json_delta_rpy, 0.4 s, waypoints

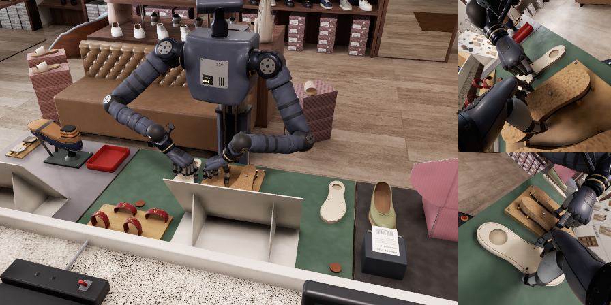R 374 -36 16, 0 1 -100, -6 100 1, 47, tips 15 4 124, 15 88 125, 7 44 74, -10 40 66, -21 39 60. L 385 103 36, 0 -1 -100, -9 100 -1, 51, tips 15 -3 125, 15 -93 125, 6 -45 64, -10 -42 56, -22 -42 51. Camera 1548 599 988, -78 -30 -55, -34 94 -1

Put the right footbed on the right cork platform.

{"right": {"position": {"x": -0.1, "y": 0.0, "z": 0.2}, "grip": 0.30, "thumb": {"thumb_x": 0.9, "thumb_y": 27.7, "thumb_z": -3.0}, "index": {"index_x": 1.7, "index_y": -27.3, "index_z": -3.0}, "middle": {"middle_x": 0.0, "middle_y": 0.1, "middle_z": -4.2}, "ring": {"ring_x": 0.0, "ring_y": -0.1, "ring_z": -4.2}, "little": {"little_x": 1.0, "little_y": 0.0, "little_z": -3.2}}, "left": {"position": {"x": 0.0, "y": 0.1, "z": 0.9}, "thumb": {"thumb_x": 0.0, "thumb_y": 1.8, "thumb_z": 0.0}, "index": {"index_x": 0.0, "index_y": 1.9, "index_z": 0.0}, "middle": {"middle_x": 0.0, "middle_y": 1.0, "middle_z": 9.2}, "ring": {"ring_x": 0.0, "ring_y": 1.3, "ring_z": 6.4}, "little": {"little_x": 1.2, "little_y": 2.0, "little_z": 7.6}}}
